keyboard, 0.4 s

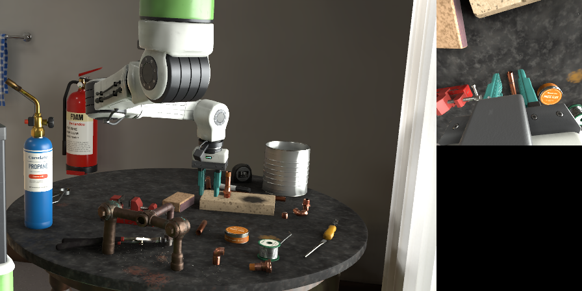R 0 503 1749, 1 100 8, 99 0 -16, 32. Camera 1349, 1 21 98, 100 -5 0

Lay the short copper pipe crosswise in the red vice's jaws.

> a8 f30 s24 k4 j1
